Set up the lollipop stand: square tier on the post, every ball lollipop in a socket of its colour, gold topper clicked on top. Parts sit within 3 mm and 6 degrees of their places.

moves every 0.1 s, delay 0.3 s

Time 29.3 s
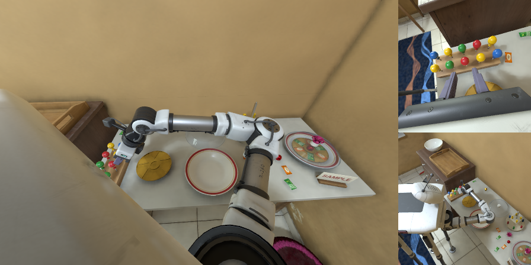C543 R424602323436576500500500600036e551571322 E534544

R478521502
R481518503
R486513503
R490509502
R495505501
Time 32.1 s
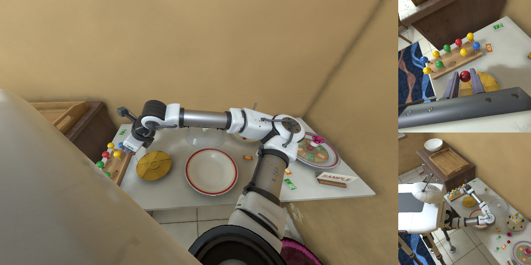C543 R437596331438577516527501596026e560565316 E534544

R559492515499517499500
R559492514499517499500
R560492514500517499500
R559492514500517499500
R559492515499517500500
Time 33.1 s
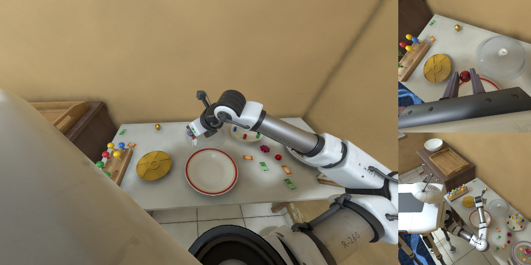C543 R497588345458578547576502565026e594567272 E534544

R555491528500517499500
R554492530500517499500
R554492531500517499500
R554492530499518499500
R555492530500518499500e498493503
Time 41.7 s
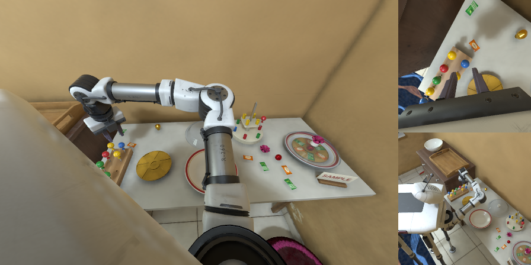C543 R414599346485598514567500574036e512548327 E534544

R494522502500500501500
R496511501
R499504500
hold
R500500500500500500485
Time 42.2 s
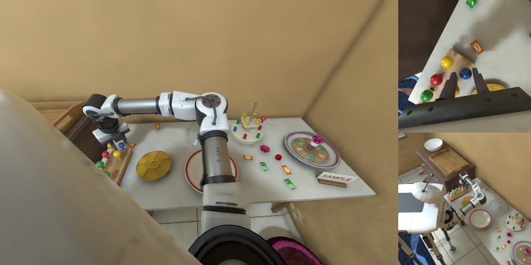C543 R411615348485598514567500574036e509556330 E534544

hold
hold
hold
hold
hold
hold
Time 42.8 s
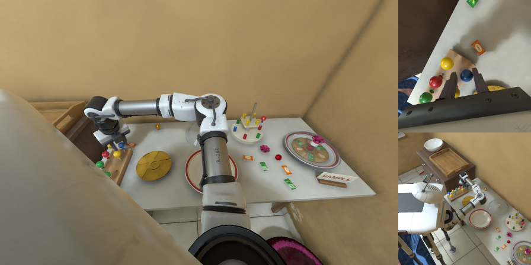C543 R411616348484598514567500574029e509556330 E534544

hold
R500489500
R500478500
R501470501500501500500
R505471502500502500500
R516476509500504500500
R530482516500506500500
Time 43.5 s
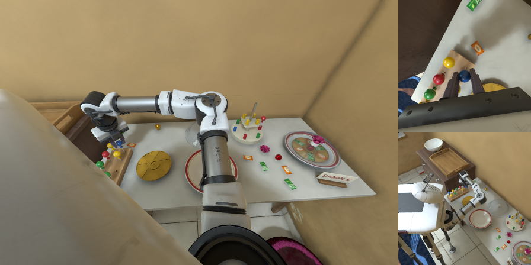C543 R411610348484598514567500574025e509554329 E534544

R543489524500507500500
R549493527500507499500
R553497529499508499500
R553498529499508500500
R554499530500508500500
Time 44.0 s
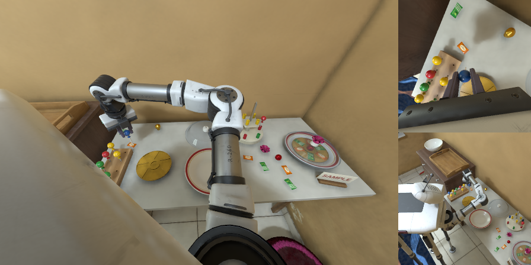C543 R424600356485598516574500568025e518548327 E534544

R553499530500507500500e535504491
R553499529500507499500e532506491
R553498529500507499500
R553498529500508500500
R554499530500508500500
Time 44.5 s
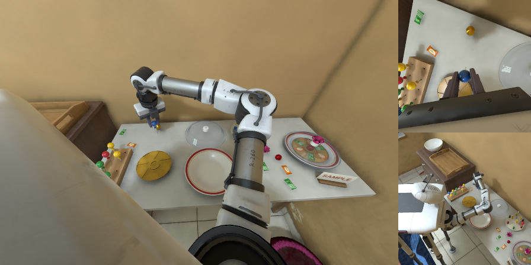C543 R451599370488598516582501557025e538549323 E534544

R554499528500508500500
R555499527500507499500
R556498524500507499500
R557499521500508500500
R557498518500508500500
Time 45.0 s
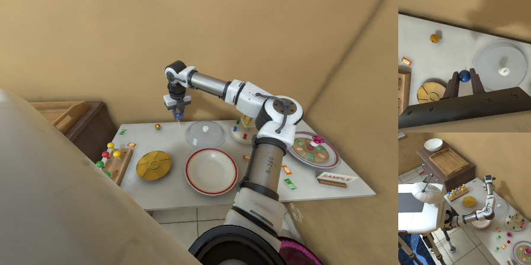C543 R481598385490598518589501545025e554551316 E534544

R558498516500508500500
R559498514500507499500
R560499512500507499500
R560499511500507500500
R560499510499508500500
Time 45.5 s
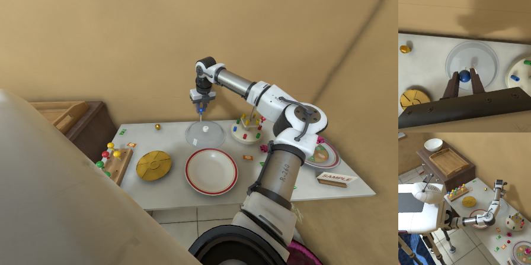C543 R507598393493598519594501534025e563552311 E534544

R560498510499508500500
R559498510500508499500
R559498511500507499500
R560499510500507500500
R560499510500507500500
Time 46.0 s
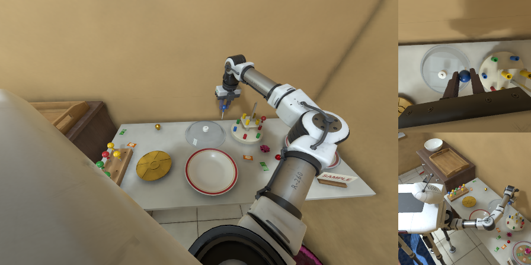C543 R538597398495598518598501521025e570553305 E534544

R559500510500508499500
R555503510500507499500
R548507509500506499500
R533511506500504500500
R518513503501503500500
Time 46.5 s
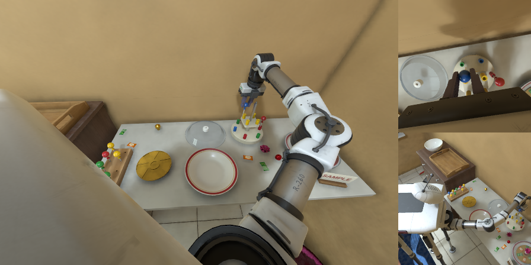C543 R570597404498598518600501508025e572555304 E534544

R506510501
hold
hold
hold
hold
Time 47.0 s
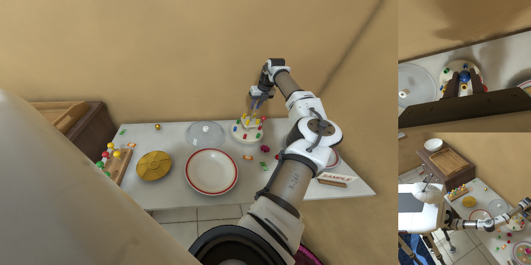C543 R580602405499598519600501503025e571558305 E534544

R500501501
R499503501
R499505501
R499506500
R500506500
R500506500
R500506500
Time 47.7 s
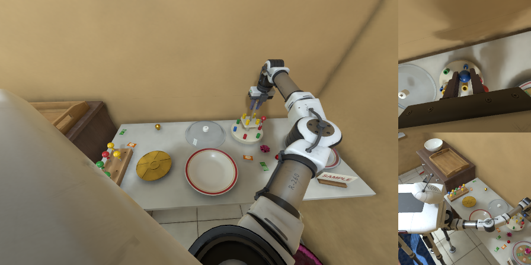C543 R579603405499598519600501503025e571559305 E534544

R500506500
R500506500
R500506500
R500506500
R500505500
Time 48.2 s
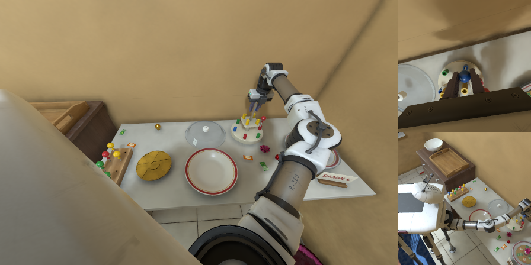C543 R579606405499598519600501503025e572560305 E534544

R500505500
R500506500
R500505500
hold
hold
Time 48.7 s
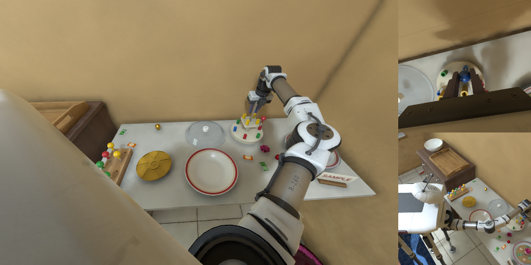C543 R579609405499598519600501503025e573561305 E534544

R499500500
hold
hold
hold
R500500500500500500511
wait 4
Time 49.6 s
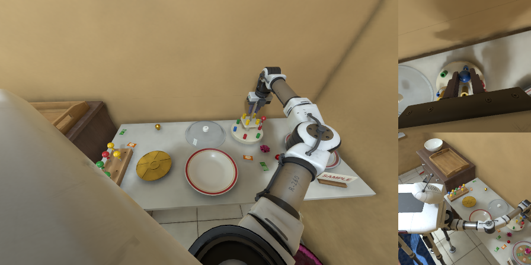C543 R579610405499598519600501503025e573562305 E534544

hold
hold
hold
R500490499500499500500
R499478497500498500500
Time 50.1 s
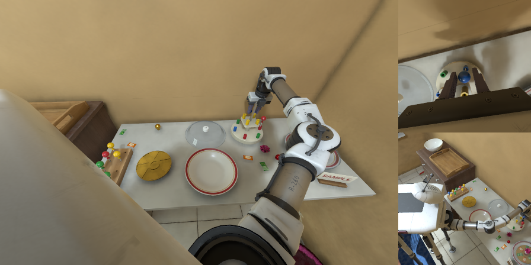C543 R579610405499598519600501503036e573562305 E534544

R495464494500496500500
R489458491500494500500
R476461486500492500500
R463469482500491500500
R454482479500492500500
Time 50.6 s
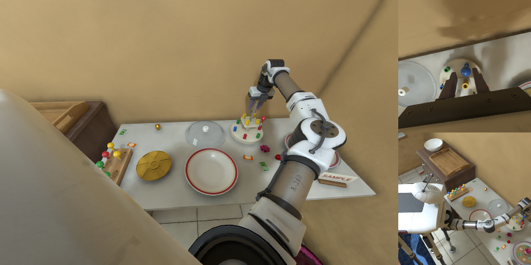C543 R578600404498598519600501507036e573558304 E534544

R448492478500493500500
R446499478500493500500
R446502478500493501500
R446504479499493501500
R446504479499494501500e500502501
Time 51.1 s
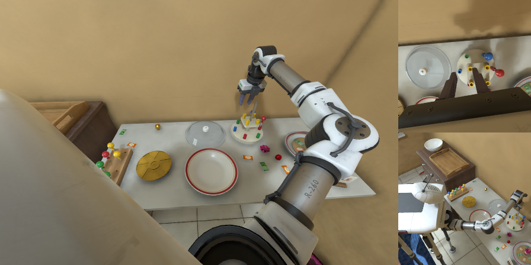C543 R557589395496598519598500520036e576550297 E534544

R445503479500494500500e497500504
R445503478500493500500
R446503478500493501500
R446503479500493501500
R446503479500493501500
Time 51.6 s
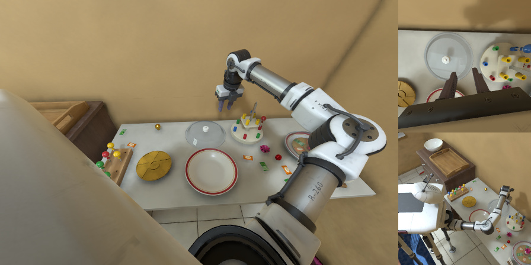C543 R530590384494598519595500531036e577549296 E534544

R446503478500493500500
R447503475500494500500
R448503473500494500500
R450503471500493501500
R451503470500493501500
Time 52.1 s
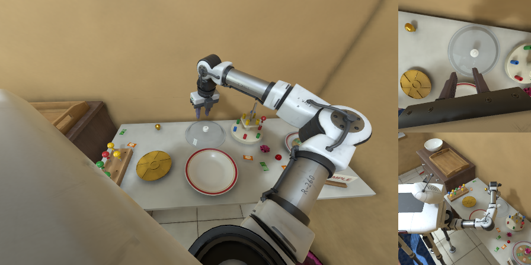C543 R503592373492598518590500543036e572547300 E534544

R452503468499493500500
R453503466499494500500e480498515
R454503464500493500500e480510520
R455503463500493501500e478511520
R455503464500493500500e473503519
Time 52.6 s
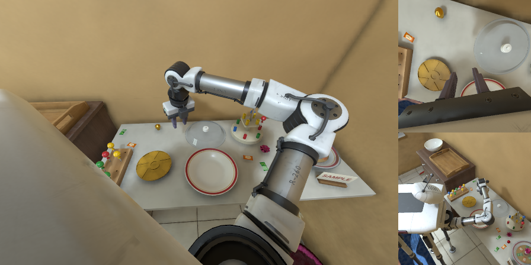C543 R475593357489598517584500554036e562544308 E534544

R455503463500494500500
R455503463500494500500
R456503463500494501500e465496515
R456503463500493501500e461510520
R455503463500493500500e457511520
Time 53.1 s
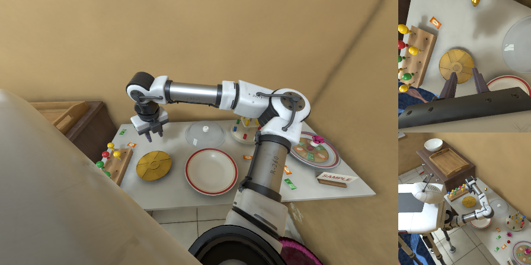C543 R454595340488598516579500562036e552545316 E534544

R455503463500493500500e454503515
R456503463500494500500e453495509
R457503464500494501500
R460503467500494501500
R469502474500495500500
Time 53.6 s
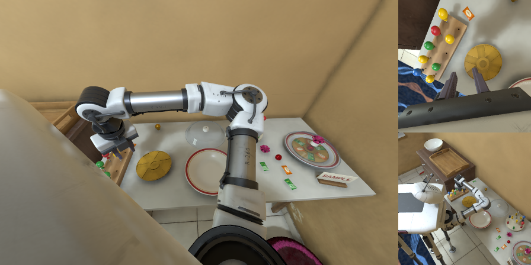C543 R432596322486598515571500571036e531546324 E534544

R478501482500497500500
R489500491
R496500497
hold
hold
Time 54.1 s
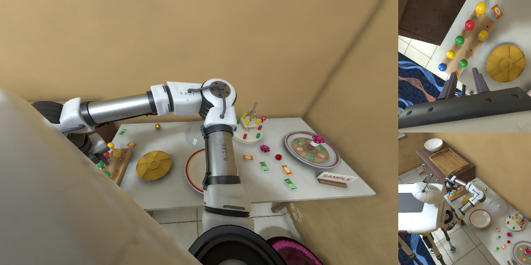C543 R415597309485598514565500576036e512543326 E534544

hold
R499508501
R498516503
R497526504500499500500
R496530505
R495530504
R495526503
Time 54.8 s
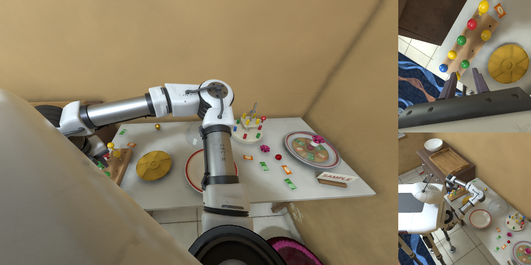C543 R415600309485598514565500576036e510545326 E534544

R495519501
R496513500
R498507500
hold
hold
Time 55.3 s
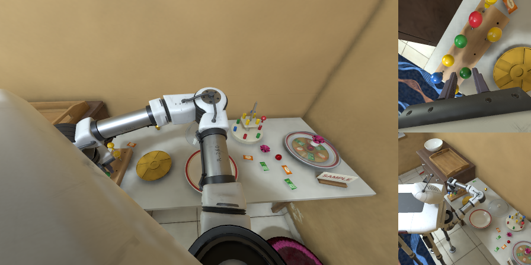C543 R412614311485598513565500576036e508551328 E534544

R500500500500500500484
hold
hold
R500501500
hold
hold
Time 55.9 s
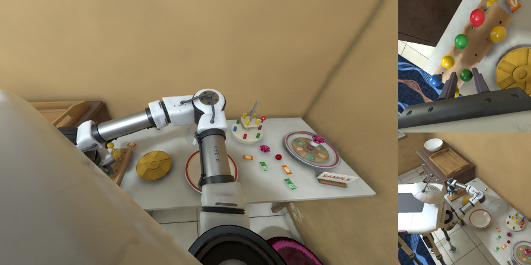C543 R412615311484598513565500576034e507551328 E534544

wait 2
R500490500
R500478500
R501470501500501500500
R504471502500502500500
R514476509499504500500e516493498
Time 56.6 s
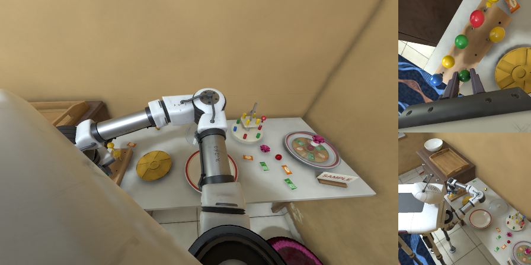C543 R412611311484598513565500576025e508550328 E534544

R526483517499506500500e529497499
R539489526499507500500e542501498
R546493530500508500500
R550497532500508500500
R550499532500508499500
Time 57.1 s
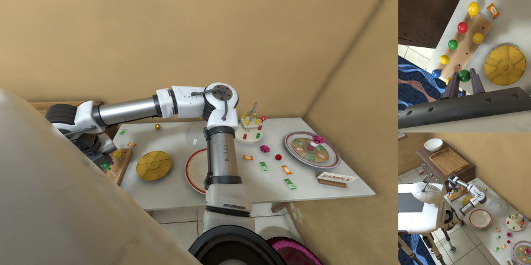C543 R421601317485598514570501571025e518547327 E534544

R550499532500507499500
R550499532500507499500
R550499532500508500500
R550499532499508500500e541509482
R550499532500508499500e538510482
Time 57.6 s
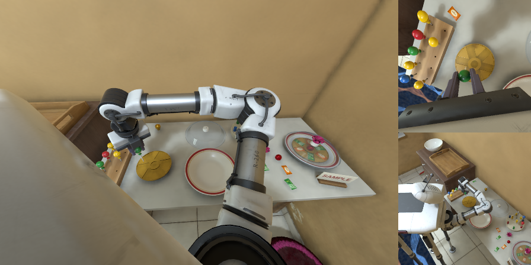C543 R444600331487598515578501562025e539548322 E534544

R550499532500507499500
R550499533500507499500
R550500532500508500500
R550500532500508499500
R550499532500508499500
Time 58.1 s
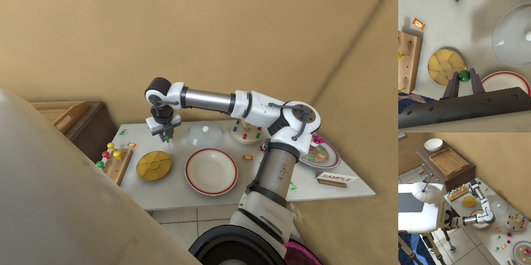C543 R470599347489598516586501552025e560552313 E534544

R550498533500507499500
R550499532500508500500
R550499532500508500500
R550499532500508500500
R550499532500507499500e508506493
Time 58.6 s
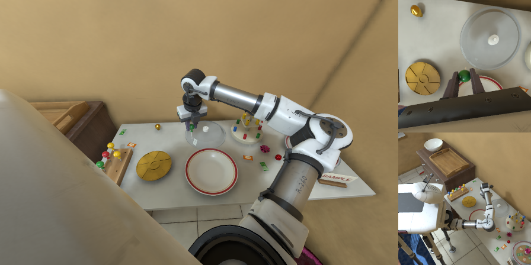C543 R495599363492598517592500540025e572555303 E534544

R550499532500507499500
R550499532500508499500
R551499532500508500500
R550499532500508500500
R550499532500507499500
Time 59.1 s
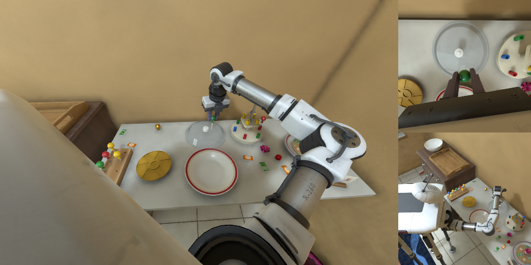C543 R521599379495598517596501527025e577558299 E534544

R549500533500507499500
R549501532500508499500
R546504530500508499500
R540507526501507499500
R526511518501505499500
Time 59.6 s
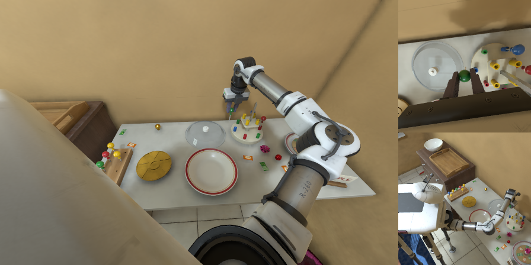C543 R546598394497599517599501514025e576558300 E534544

R514513510501504499500
R504509504
R501503501500501500500
hold
hold
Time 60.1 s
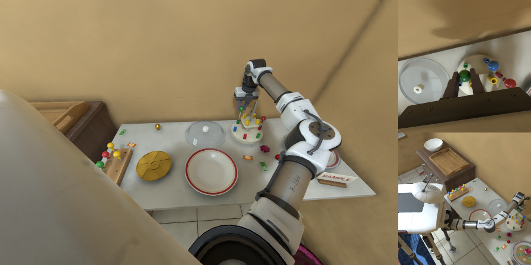C543 R561603404500598517600499504025e572561305 E534544

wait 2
R500500500
R500502500501500501500
R500503500
R500505500
R499505501
R499506500
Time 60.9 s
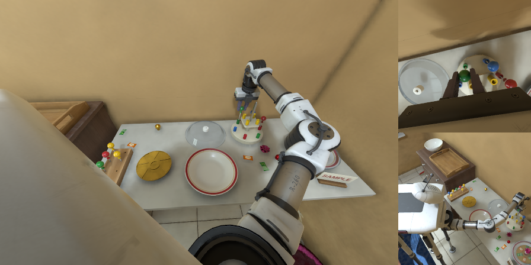C543 R561603404499598518600500504025e572561305 E534544

R500506500
R500506500
R500506500
R500506500
R500505500
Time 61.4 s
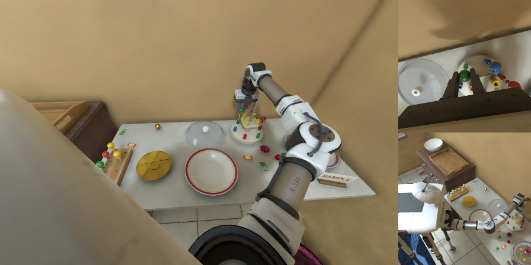C543 R561606404499598518600500504025e573562305 E534544

R500505500
R500505500
R500504500
hold
hold
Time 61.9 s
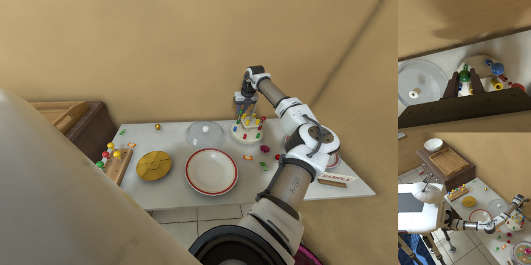C543 R561609404499598518600501504025e573564305 E534544

hold
R500500500501500500511
hold
R500500500500500500500
R500500500
hold
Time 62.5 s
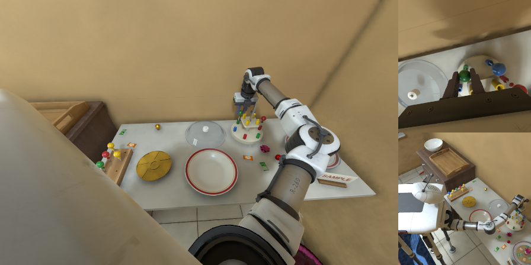C543 R561610404499598519600500504025e574564304 E534544

hold
hold
hold
hold
hold
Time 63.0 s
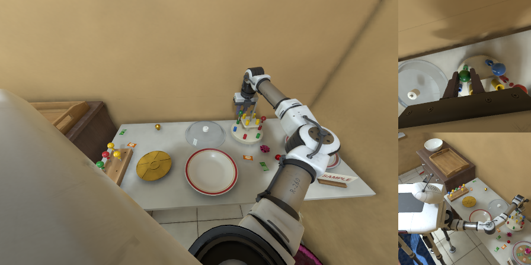C543 R561610404499598518600500504032e574564304 E534544

hold
hold
R499490499
R495480498500498501500
R483474492501494502500
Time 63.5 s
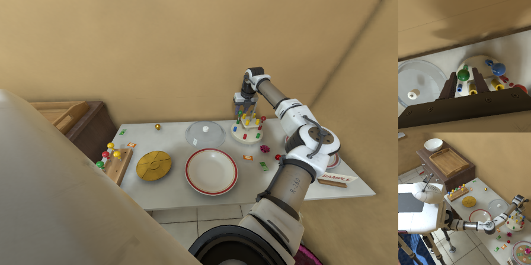C543 R561610404499598518600500504036e574564304 E534544

R469477486502491502500
R456484479503488503500
R448492476504486504500e512505488
R444498474504485505500
R443501474504485504500
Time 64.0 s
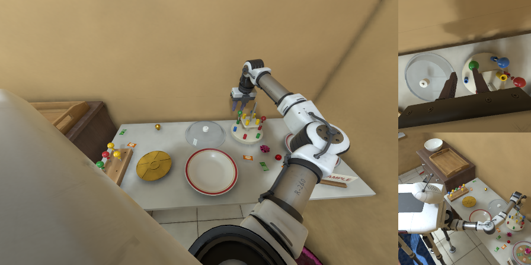C543 R552600400495598520599502513036e575560303 E534544

R443501473504484504500
R442502473504484504500
R443502473503484505500
R443502473503485505500
R443501474504485505500
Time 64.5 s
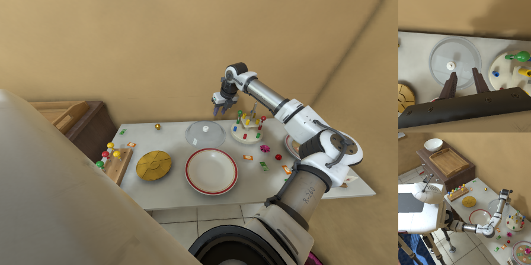C543 R524599387483595525592506539036e579563298 E534544

R443502473504485504500
R444502473504484504500
R444501473504484504500e490511513
R444501473504485505500
R443501473504485505500
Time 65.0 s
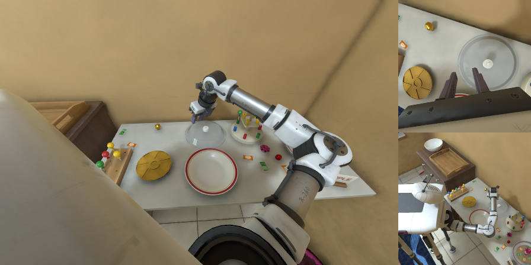C543 R496600374470592525578509562036e578566300 E534544

R444502473504485504500
R443501473504484504500
R444501472503485504500
R444501472504485504500
R444501472504485504500
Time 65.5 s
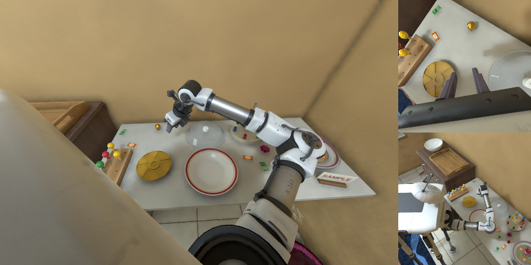C543 R464601360456587521556508583036e569571310 E534544

R444501472504484504500
R444501472504484505500
R445501473504485505500e462509520
R447501473504486504500
R450501475504486504500
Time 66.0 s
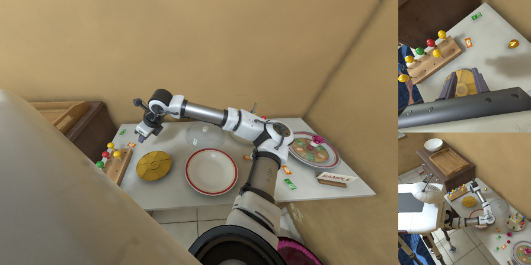C543 R439601347447583515534505594036e557572318 E534544

R460501480503489503500
R472501485502492502500
R486500493
R495500498500499501500
hold
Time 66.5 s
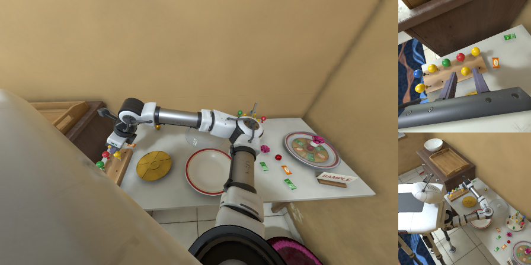C543 R414602335440579507512500599036e539574327 E534544

hold
hold
R495505500
R489511501
R481519502
R478522503
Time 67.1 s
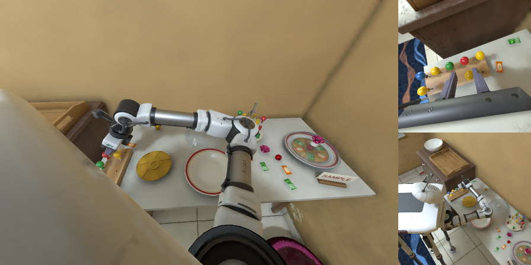C543 R412602334439579506510500600036e536575328 E534544

R478522503
R481518502
R486514500
R490510499
R495505500
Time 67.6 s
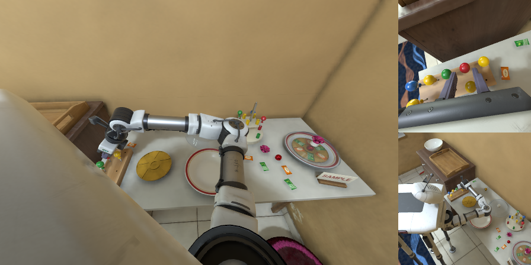C543 R403611335439579506510500600036e528578330 E534544

hold
hold
R500500500501500500484
hold
hold
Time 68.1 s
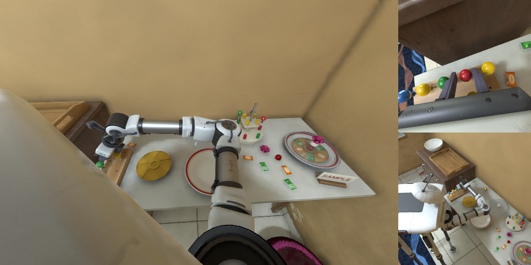C543 R399615336439579506510500600036e524580331 E534544

hold
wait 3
R499500500
hold
hold
hold
